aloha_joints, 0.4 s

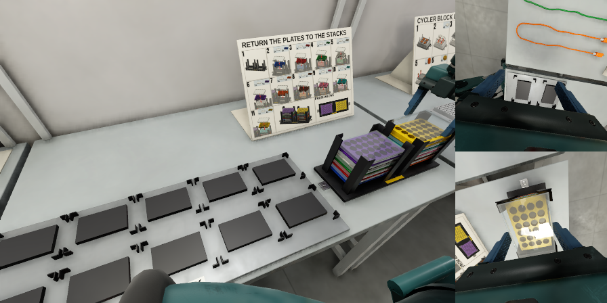R joints 86 85 -74 69 -95 101 -110, 374 -639 133, 0 0 -100, -100 -5 0, 85. L joints 109 98 -89 122 -81 110 -64, 290 436 164, -2 1 -100, 100 0 -2, 104. Torso joints 364. Base. Head -18 43. Camera 108 -26 439, 70 -23 -68, -31 -95 0
[1.900, 1.706, -1.545, 2.130, -1.419, 1.911, -1.119, 0.94, 1.504, 1.482, -1.288, 1.205, -1.658, 1.767, -1.913, 0.77, 0.364, 0.000, 0.000, 0.000, -0.314, 0.749]

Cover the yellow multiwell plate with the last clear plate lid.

[1.900, 1.706, -1.545, 2.130, -1.420, 1.911, -1.119, 0.94, 1.454, 1.495, -1.312, 1.219, -1.631, 1.696, -1.907, 0.69, 0.364, 0.000, 0.000, 0.000, -0.314, 0.749]
